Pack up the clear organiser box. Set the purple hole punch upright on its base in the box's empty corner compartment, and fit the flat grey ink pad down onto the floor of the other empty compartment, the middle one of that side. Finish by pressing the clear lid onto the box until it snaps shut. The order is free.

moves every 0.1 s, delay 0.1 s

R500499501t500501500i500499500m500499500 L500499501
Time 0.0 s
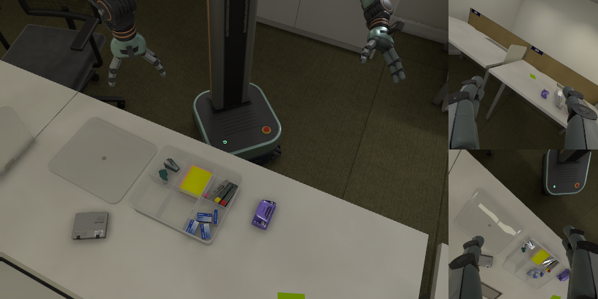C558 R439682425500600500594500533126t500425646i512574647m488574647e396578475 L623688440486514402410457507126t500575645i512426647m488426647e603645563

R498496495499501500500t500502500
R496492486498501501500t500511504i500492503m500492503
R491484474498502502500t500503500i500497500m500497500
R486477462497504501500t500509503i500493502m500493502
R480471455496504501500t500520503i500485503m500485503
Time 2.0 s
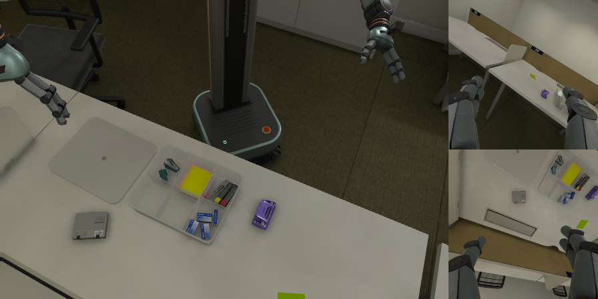C558 R404632349504596472600498506122t500430645i512569647m488569647e427593440 L623688440486514402410457507126t500575645i512426647m488426647e603645563

R493487489496501502500
R496492494497501501500
hold
R500498500
hold
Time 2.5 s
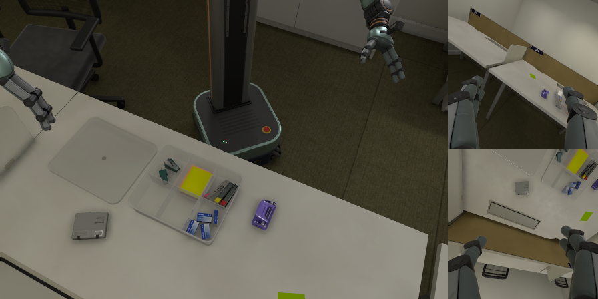C558 R402628344502594467600499505122t500430645i512569647m488569647e431586436 L623688440486514402410457507126t500575645i512426647m488426647e603645563

hold
hold
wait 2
R501497504
hold
hold
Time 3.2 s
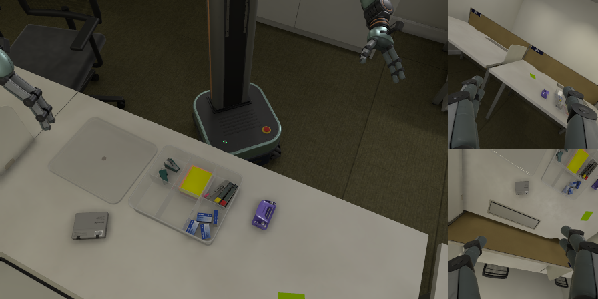C558 R402627344502594466600500505122t500430645i512569647m488569647e430587436 L623688440486514402410457507126t500575645i512426647m488426647e603645563

hold
L501500501
R501500502 L501502501
R501503502e501505499 L501505501e500506499
R501508502e501510499 L500508502e500510500
R501511502e501513499 L500512502e500514500
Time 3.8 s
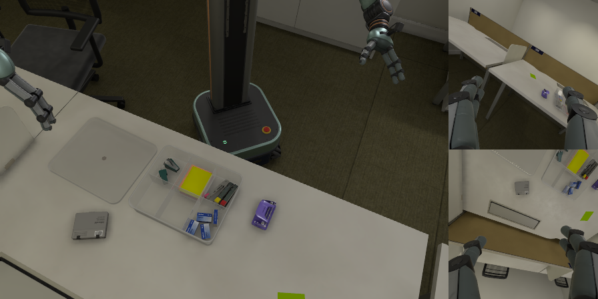C558 R402629344502594466600500504122t500430645i512569647m488569647e430587436 L623690440486514402410457507126t500575645i512426647m488426647e603645563

R501513502e501515499 L500514501e500516499
R501517502e501519499 L501518501e500520499
R501521502e501522499 L501521501e500522499
R500523502e501523500 L501523501e500522498
R500526502e501524500 L500526501e499523496
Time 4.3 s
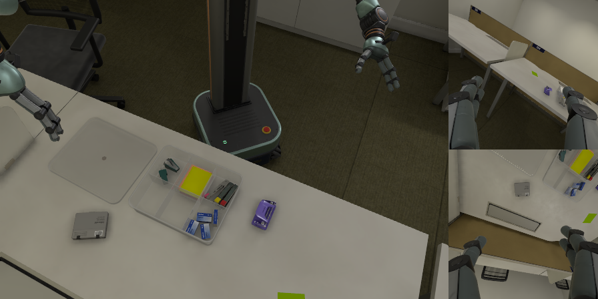C558 R402638344502594467600500504122t500430645i512569647m488569647e430596436 L623700440486514402410457507126t500575645i512426647m488426647e603654563

R500525502e501524500 L500526501e499523497
R501522502e501523499 L500524502e500523498
R501519502e501521499 L501521501e500522499
R501519502e501521499 L501520502e500522499
R501520502e501521499 L501521501e500522499
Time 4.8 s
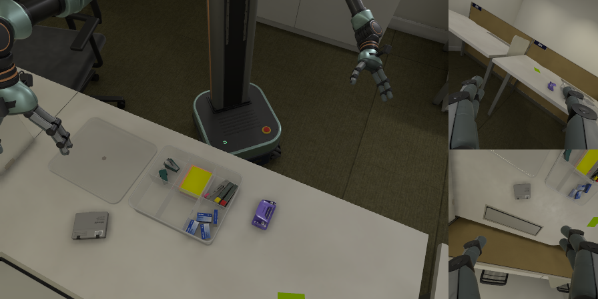C558 R402651344502594467600500504122t500430645i512569647m488569647e430608436 L623712440486514402410457507126t500575645i512426647m488426647e603666562

R501520502e501521499 L500521501e500522499
R501521502e501521499 L500522501e500522498
R501520502e501521499 L500521501e500522499
R501518502e501520499 L500519501e500521500
R501518502e501520499 L501519501e500521500
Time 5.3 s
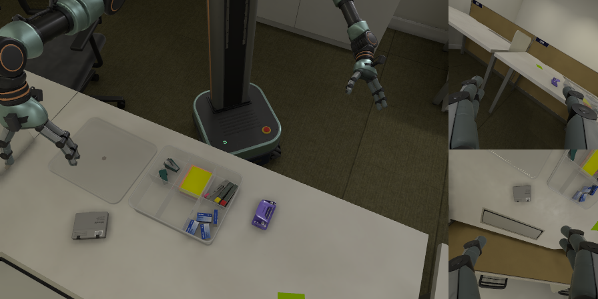C558 R402663344502594467600500504122t500430645i512569647m488569647e430620437 L623724440485514402410457507126t500575645i512426647m488426647e603677562

R500518502e501519499 L501519502e500521500
R500521502e501521499 L501522502e500522499
R500521501e501521499 L500522501e500522499
R501520501e501521499 L500521501e500522499
R501518501e501521499 L500519501e500522499
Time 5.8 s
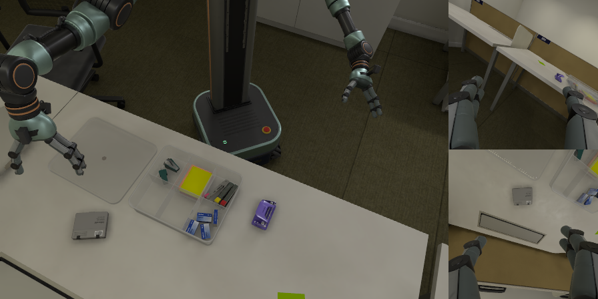C558 R401674344502594466600500504122t500430645i512569647m488569647e430631436 L623735440485514402410457507126t500575645i512426647m488426647e603688562

R501521502e501522499 L501522501e500522499
R501520502e501521499 L501521501e500522498
R501520502e501522499 L500521501e500522499
R501521502e501522499 L500522501e500522499
R500521502e501521499 L500522501e500522499
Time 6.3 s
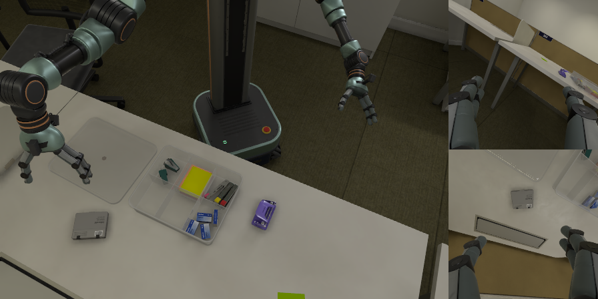C558 R402685344502594466600500504122t500430645i512569647m488569647e430642436 L623746440485514402410457507126t500575645i512426647m488426647e603700562

R500519502e501521499 L500520501e500522499
R501520501e501521499 L500521501e500522499
R501519501e501521499 L501520501e500521499
R501521502e501521499 L501521501e500522499
R500518502e501521499 L501519501e500522500
